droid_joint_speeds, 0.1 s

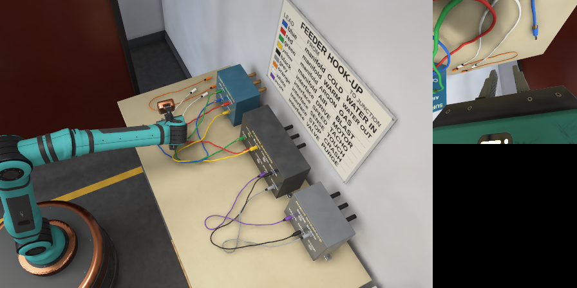R joints 15 11 100 53 73 -105, 783 -11 114, 25 73 -64, -95 32 -1, 33. Camera 374 -826 1352, 34 40 -85, 79 -62 3

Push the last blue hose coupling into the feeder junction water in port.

[0.05, 0.00, 0.12, -0.23, 0.40, -0.53, 0.70]
